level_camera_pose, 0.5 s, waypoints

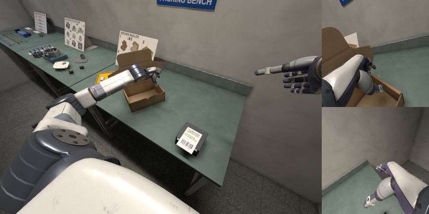R 336 191 304, -24 64 73, 97 21 13, 96, tips 15 -12 123, 21 106 124, 4 106 125, -13 107 122, -28 104 102. L -18 450 649, 37 90 24, -11 30 -95, 36, tips 15 -11 125, 15 -81 125, 6 -43 74, -10 -40 66, -21 -39 60. Base. Head 34 47. Camera 580, 0 74 68, 100 0 0
R584548326476564573597521513096t500500500i500500500m500500500r500500500l500500500 L495612412537590524489530405036t500500500i500500500m500500500r500500500l500500500 B500500500 E500500

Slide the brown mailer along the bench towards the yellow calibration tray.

L497617414537590523481531407032t500497500i500501500m501500500r500500501l501500500
